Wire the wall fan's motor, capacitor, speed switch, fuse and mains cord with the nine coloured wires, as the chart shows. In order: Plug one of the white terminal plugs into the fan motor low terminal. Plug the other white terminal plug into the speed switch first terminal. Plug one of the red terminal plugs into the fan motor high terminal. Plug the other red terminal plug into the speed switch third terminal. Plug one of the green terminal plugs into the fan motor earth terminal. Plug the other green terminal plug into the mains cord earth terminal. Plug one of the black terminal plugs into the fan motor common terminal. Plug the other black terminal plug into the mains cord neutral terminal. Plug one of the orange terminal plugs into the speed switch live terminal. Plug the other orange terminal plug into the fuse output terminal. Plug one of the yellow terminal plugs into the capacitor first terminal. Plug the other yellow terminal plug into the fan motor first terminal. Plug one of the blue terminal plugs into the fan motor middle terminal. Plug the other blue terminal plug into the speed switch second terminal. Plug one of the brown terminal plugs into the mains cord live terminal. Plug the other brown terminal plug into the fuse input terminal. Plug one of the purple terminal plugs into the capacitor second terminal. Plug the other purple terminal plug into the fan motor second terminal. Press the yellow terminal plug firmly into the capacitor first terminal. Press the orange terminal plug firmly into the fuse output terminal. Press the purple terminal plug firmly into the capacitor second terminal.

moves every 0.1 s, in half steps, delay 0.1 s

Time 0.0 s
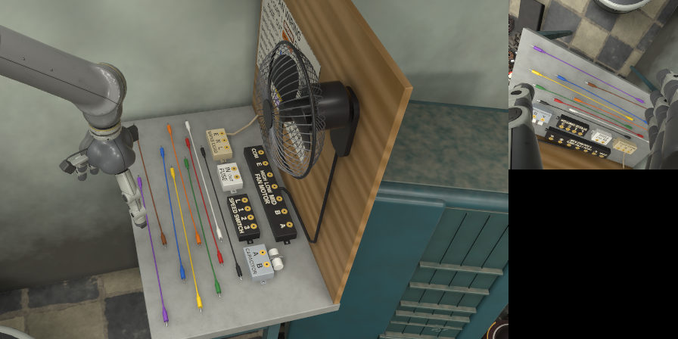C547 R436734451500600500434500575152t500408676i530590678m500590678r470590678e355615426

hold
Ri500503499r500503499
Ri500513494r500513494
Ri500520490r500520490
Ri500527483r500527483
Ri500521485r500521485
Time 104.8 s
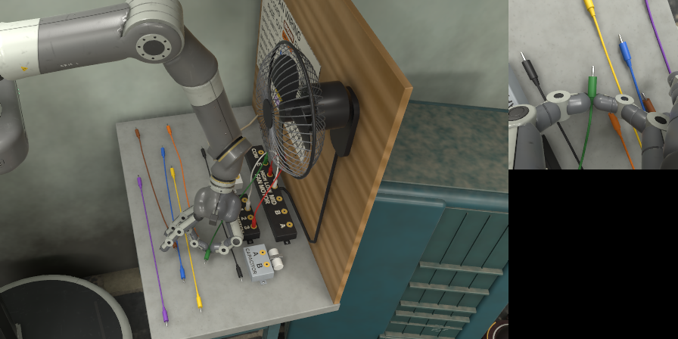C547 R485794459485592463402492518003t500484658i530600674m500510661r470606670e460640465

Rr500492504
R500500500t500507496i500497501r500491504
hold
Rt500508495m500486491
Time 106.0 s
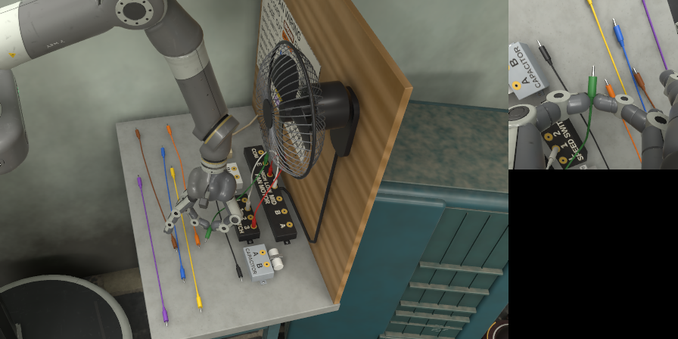C547 R486776468501598480403506523003t500484658i530593676m500510661r470593677e451617463

R502452583528506481500t500511493i500501500m500482488
R504472601530504481500t500512492m500480487
R503488615532504481500t500513491m500478485
R503494621534504483500t500515490m500476483
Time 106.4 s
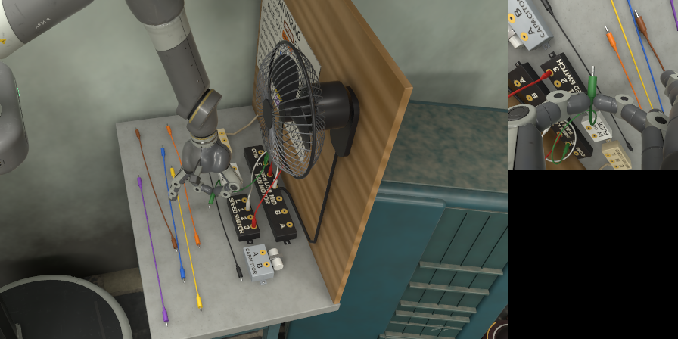C547 R487769490516599502406514530003t500484658i530595676m500510661r470595677e444608471

R504494623536504485500
R505496621538504486500
R504496623540504486500e490516563
R506496623537504487500
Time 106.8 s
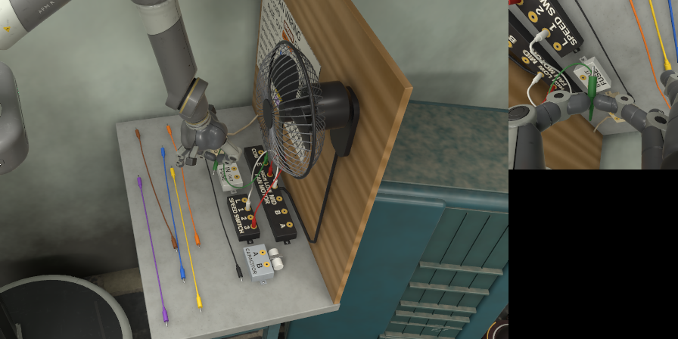C547 R488767518527592528408515537003t500484658i530595676m500510661r470595677e441609485

R507496621537506491500
R507496621537506493500
R506498623535504493500
R507502619533504495500
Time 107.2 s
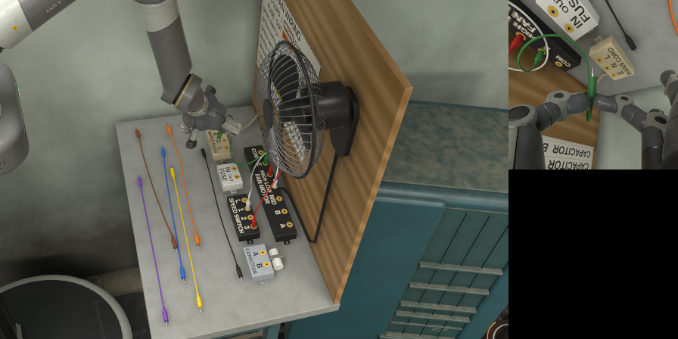C547 R489766546533580550411509544003t500484658i530595676m500510661r470595677e442616494

R506510607530506497500
R504526581526504498500
R505544553520504498500
R505556531514502499500
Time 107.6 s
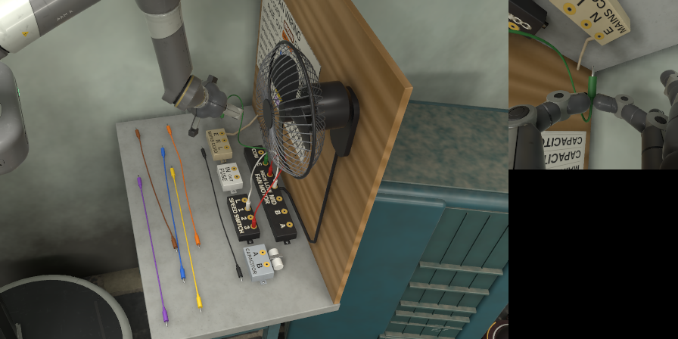C547 R490770565536569563413501549003t500484658i530595676m500510661r470595677e446628499

R505560515
R504550504
R502534500
R500516500t500514491m500477485r500499500
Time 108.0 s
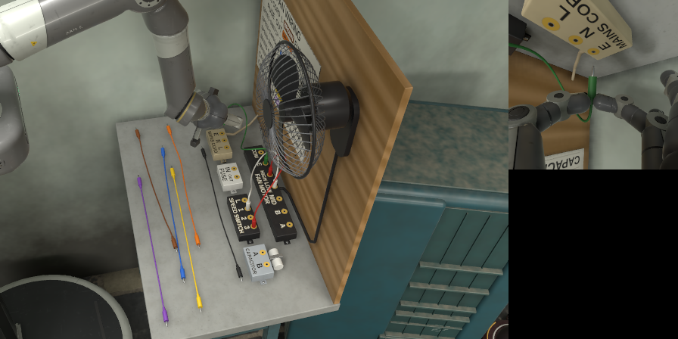C547 R491781567536567565413500549003t500484658i530595676m500510661r470595677e449639501

Rt500511493i500498501m500482489r500498500
R500502498t500508495i500497501m500487493r500497501
Rt500507495i500498501m500488493r500499500
Ri500500499r500501500
